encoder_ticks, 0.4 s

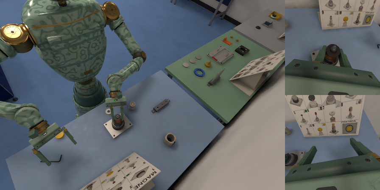R joints 69 73 -81 117 39 -48 -104, 551 -324 159, 81 13 -57, 15 -99 0, 110. L joints 52 19 -70 103 31 -73 -109, 536 -29 96, 71 -38 -59, -48 -88 -1, 39. Torso joints 370. Base. Camera 846 -204 855, -38 42 -82, 63 77 10
2830,2875,1127,3384,2490,1506,870,110,2639,2265,1249,3217,2405,1213,803,39,370,0,0,2048

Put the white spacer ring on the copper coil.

2830,2875,1127,3384,2490,1506,870,110,2640,2264,1246,3217,2408,1206,803,55,370,0,0,2048
